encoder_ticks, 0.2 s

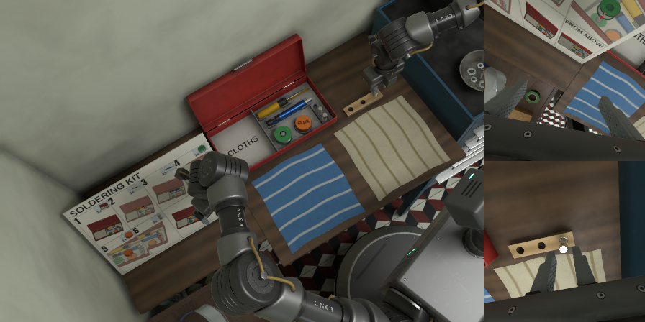R joints 121 40 -123 113 -70 17 -3, 489 -309 75, 0 0 -100, -31 -95 0, 26. L joints 135 23 -131 85 -74 42 142, 568 280 224, 0 0 -100, 0 -100 0, 110. Torso joints 655. Base. Camera 205 370 1428, 31 -16 -94, -74 -66 -13
3428,2506,645,3331,1251,2245,2013,26,3579,2310,557,3011,1202,2524,3669,110,655,0,0,2048

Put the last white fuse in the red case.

3428,2506,645,3331,1251,2245,2013,26,3579,2310,557,3011,1202,2524,3669,110,655,0,0,2048
